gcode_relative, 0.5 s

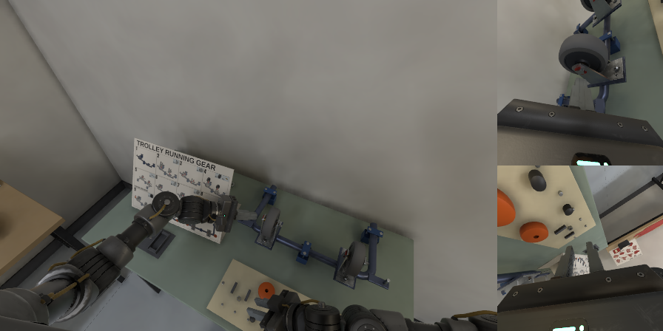R 275 15 94, 21 71 -67, -83 50 26, 24. L 530 59 139, 27 -89 -37, -55 17 -82, 0. Base. Camera 128 11 816, 68 11 -73, 15 -99 0

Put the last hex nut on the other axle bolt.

T1 G91 G1 X28.9 Y47.6 Z-40.2 A-13.9 B-6.2 C14.3 S24.3
